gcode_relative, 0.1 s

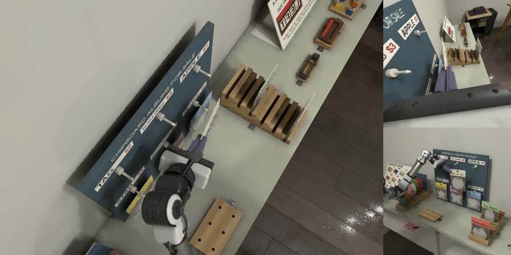R 788 -35 359, 29 -83 -48, -94 -33 0, 1. Base. Camera 606 187 1162, 26 -27 -93, -73 -68 0

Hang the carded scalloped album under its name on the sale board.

G91 G1 X-2.5 Y19.2 Z7.0 A0.0 B0.0 C0.3 S0.5
